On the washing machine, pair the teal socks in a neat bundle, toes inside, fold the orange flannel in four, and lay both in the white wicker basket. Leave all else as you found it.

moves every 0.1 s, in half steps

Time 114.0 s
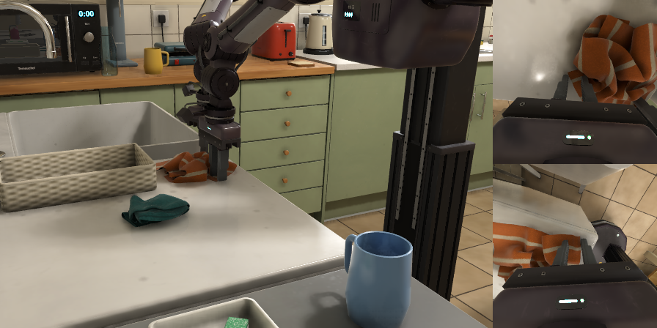C519 R478600566498600499566502575019e489494630 L486599525498600502448498586024e526490474

L505504496499500498495
R504502502502500499495
L506504498499500498495
R504502502499500498495
L506504498499500498495
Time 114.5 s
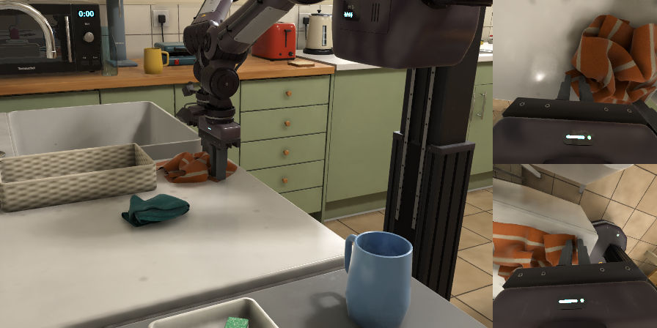C519 R478600566498600498566502575009e490494631 L486599525498600501448498586010e526490474

R504502502502500499497
L506504498499500498497
R503502500502500499497
L505504496500500497497
hold
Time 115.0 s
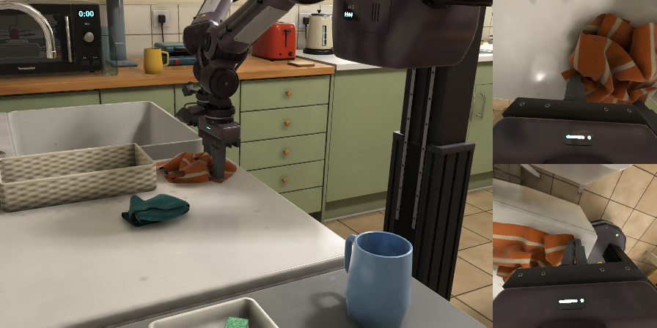C519 R478600566499600499566501575002e489494630 L486599525499600501449498586000e526490474

hold
hold
R503502500500502500505
hold
R503502500500500500500
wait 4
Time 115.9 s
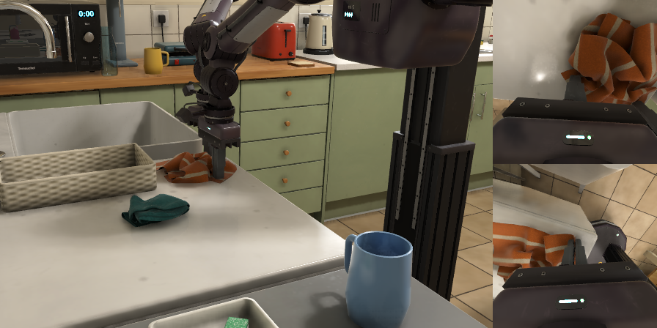C519 R478600566499600499567502575002e490494631 L486599525499600501449498586000e526490474

L504476499500498500518
L504446499500498500536
L502432499
L503434497
L504460499
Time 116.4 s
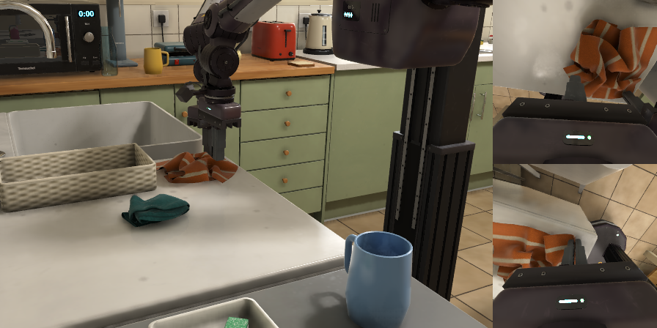C519 R478600566499600499567502575002e490494631 L486587525499600502448498585000e527482471

L502486499
hold
hold
hold
hold
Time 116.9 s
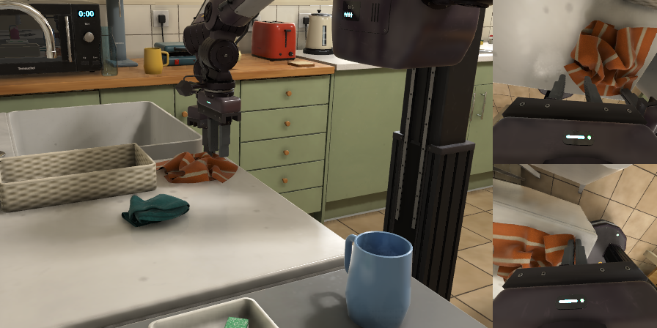C519 R478600566499600499567502575002e490494631 L486585525499600501448498585036e527481471

L506508498500494500500
L506518495500488500500
L509532489500480500500
L511544488500474500500
L509550492500478500500
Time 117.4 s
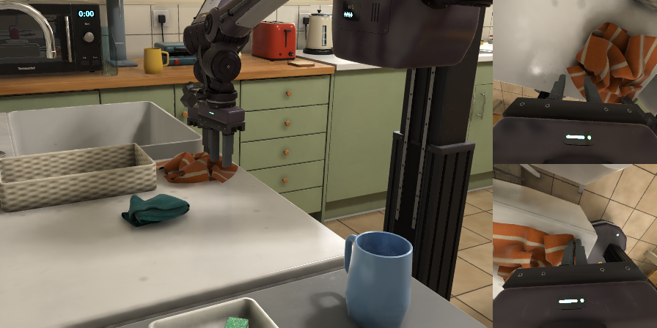C519 R478600566499600499567502575002e490494631 L488592523499600501436499577036e527487470

L506546495500486500500
L506534498
L503522497e498508510
L502510499e498500510
L504506499498500501495e501504504
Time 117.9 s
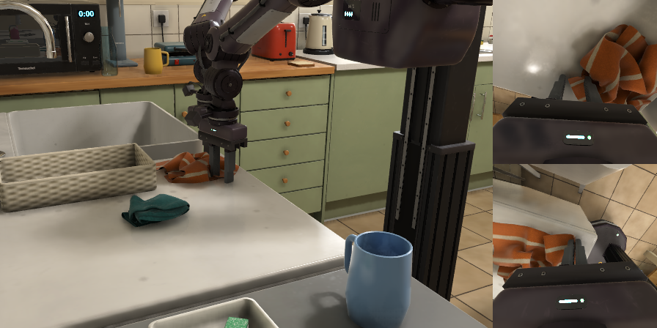C519 R478600566499600499567502575002e490494631 L488599523499600501432498573036e526491471

hold
hold
hold
L505506496499500498495
hold
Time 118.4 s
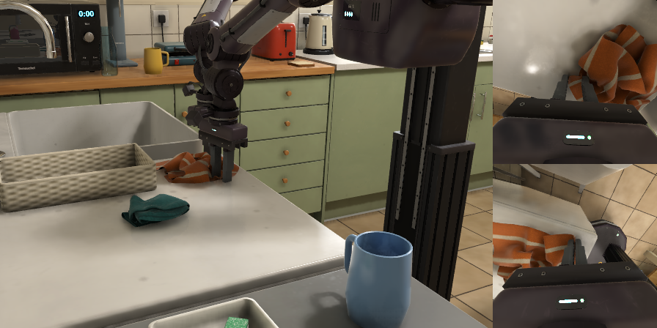C519 R478600566499600499567502575002e490494631 L488599523498600501431498573026e526491470

L505506496500500497495
hold
L505506496499500498495
hold
L506506498499500498495
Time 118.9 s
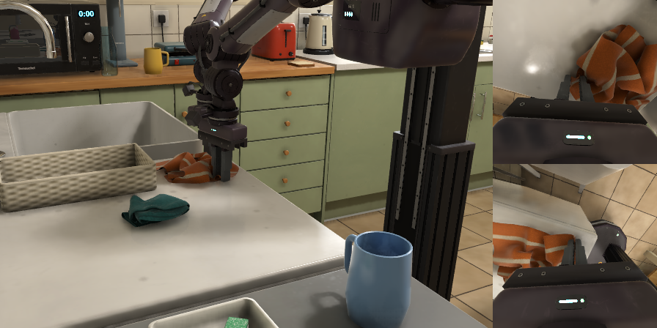C519 R478600566499600499567502575002e490494631 L488599523498600502431498573016e526491470

hold
L505506496499502498497
hold
L507506496499500498497
hold
